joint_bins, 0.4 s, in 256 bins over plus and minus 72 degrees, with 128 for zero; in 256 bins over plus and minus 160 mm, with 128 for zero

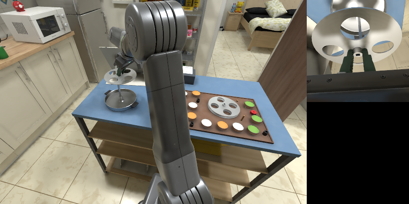R joints -46 34 65 19 58 138, 496 461 213, 8 49 -87, -99 15 0, 19. Torso joints 406. Base. Camera -91 33 616, 70 28 -66, 37 -93 0

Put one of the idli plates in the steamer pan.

125 130 128 127 124 133 0 128 128 128 128
